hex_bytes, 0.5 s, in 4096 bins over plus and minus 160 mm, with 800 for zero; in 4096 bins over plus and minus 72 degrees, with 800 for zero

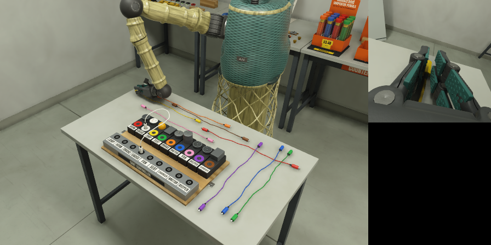R -292 1001 1674, -73 31 61, 64 0 77, 14. Base. Camera 1034, -1 60 80, 100 1 0

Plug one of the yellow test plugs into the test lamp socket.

9F97FE760800800800FFF800800800
